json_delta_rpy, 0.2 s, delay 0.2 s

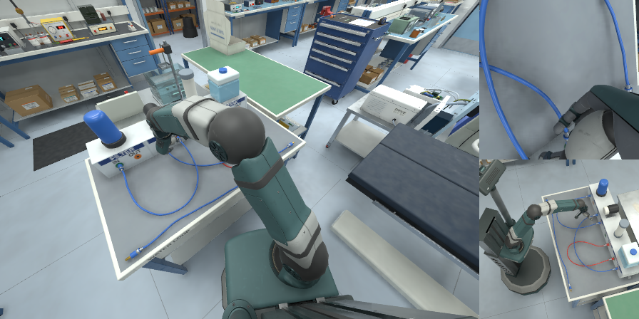R 555 405 89, 72 -14 -68, -44 67 -60, 18, tips 15 24 124, 15 70 125, 6 44 72. Base. Camera 15 164 632, 61 -7 -79, -12 -99 0

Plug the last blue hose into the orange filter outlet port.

{"arm": {"position": {"x": -46.6, "y": 6.7, "z": 4.0}, "rotation": {"roll": 6.3, "pitch": 4.7, "yaw": -10.1}, "grip": 0.17}}
